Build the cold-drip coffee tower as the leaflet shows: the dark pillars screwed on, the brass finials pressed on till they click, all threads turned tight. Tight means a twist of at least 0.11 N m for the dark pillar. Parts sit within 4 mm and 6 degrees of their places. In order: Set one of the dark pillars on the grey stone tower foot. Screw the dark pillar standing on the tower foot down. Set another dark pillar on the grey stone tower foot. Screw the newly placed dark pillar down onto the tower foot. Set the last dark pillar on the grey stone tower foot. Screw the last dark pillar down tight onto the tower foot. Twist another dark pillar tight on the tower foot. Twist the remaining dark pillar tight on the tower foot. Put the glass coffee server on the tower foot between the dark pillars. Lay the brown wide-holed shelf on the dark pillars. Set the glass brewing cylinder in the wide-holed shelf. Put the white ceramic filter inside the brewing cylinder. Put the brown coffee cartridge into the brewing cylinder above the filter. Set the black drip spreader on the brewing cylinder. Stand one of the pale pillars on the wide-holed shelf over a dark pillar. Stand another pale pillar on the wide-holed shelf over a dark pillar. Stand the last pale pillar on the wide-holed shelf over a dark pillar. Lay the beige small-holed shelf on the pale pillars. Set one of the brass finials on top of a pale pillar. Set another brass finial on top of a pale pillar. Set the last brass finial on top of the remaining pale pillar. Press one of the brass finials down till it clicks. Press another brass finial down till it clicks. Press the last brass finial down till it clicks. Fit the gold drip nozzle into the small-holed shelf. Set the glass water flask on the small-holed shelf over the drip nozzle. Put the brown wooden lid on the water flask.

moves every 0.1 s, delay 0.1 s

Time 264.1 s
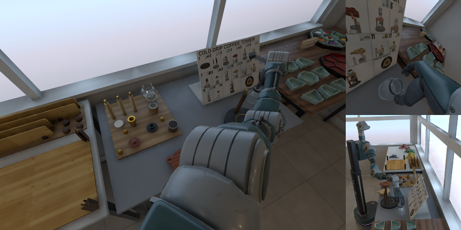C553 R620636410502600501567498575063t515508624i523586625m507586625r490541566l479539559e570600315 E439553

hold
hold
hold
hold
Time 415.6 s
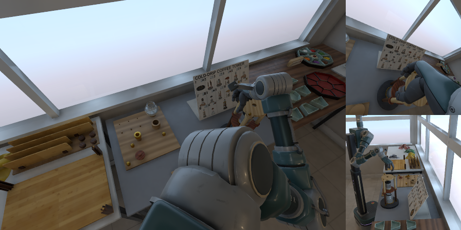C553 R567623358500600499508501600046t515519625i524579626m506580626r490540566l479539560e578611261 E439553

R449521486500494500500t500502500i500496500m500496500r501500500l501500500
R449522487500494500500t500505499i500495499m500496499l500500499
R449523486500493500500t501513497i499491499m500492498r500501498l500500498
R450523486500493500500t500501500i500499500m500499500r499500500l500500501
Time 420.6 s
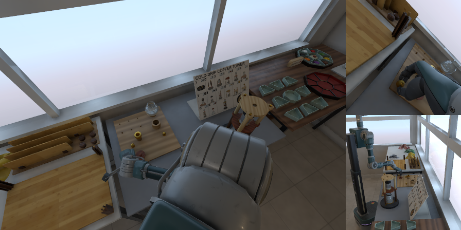C553 R441703324501600501450499586016t515531624i524563626m506561625r490540566l479539559e531636280 E439553

Rt501513496i499495498m500494497l501500497
Ri499494498m500494498r500500497
Rr500500497l501501498
Rl500500498
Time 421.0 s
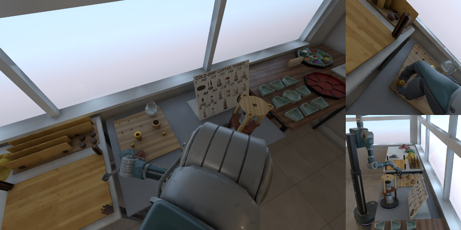C553 R441703324501600501450499586015t515532624i523563625m506561625r490540562l479539556e531636280 E439553

R500498499t501512496i499493498m500493497r500500497l500500498
R500491499l500500498
R502481499500501500500t501513496r500501497l500501498
R508469501500502500500l500501498
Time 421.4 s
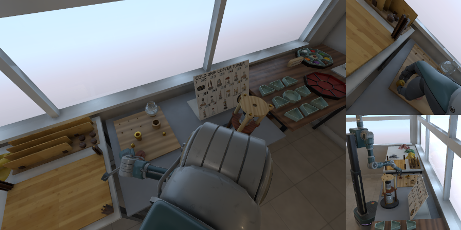C553 R441700324501600501450499587014t515532624i524563625m506560625r490540560l479540554e531636279 E439553

R516460502500503500500i499493498r500501498l500501498e519495504
R527458505500504500500t501515496i499492498m499493497r500501498
R536460507500505500500t501516495m499492496l500501499
R542464509500505500500r500501499
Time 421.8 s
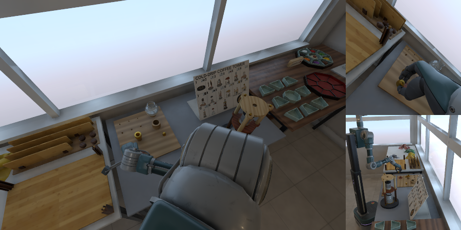C553 R449684326500600501454499589014t515532624i524563625m506560625r490541557l478541552e539634280 E439553

R545467510500505499500i499491497r500502499
R547470510500505499500m500492497
R547472510500506500500
R548474510500506500500e540478501
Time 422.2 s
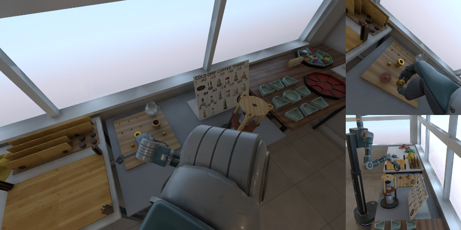C553 R468670330501600501461499592013t515532624i524562625m506559625r490543556l478542551e554628280 E439553

R548474511500506499500e539475500
R549474512500506499500e538473496
R549475511500506499500e536471492
R549476510500506500500e535469490
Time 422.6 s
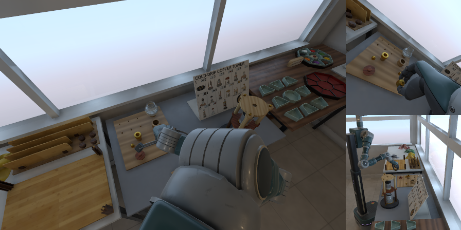C553 R488659335501600501469500595013t515532624i525562625m506559625r490543556l478542551e570618279 E439553

R548476511501507500500e533467487
R549477511501507499500e530466485
R549477511500506499500e523472476
R549477511500506500500e510486463
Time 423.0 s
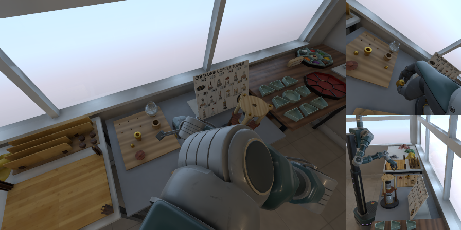C553 R509649340501600501478499598013t515532624i525562625m506559625r490543556l478542551e584604273 E439553

R548477511500507500500e499498459
R548477511500507499500e493505464
R549478511500506499500e496500473
R550479512500506500500e504490482
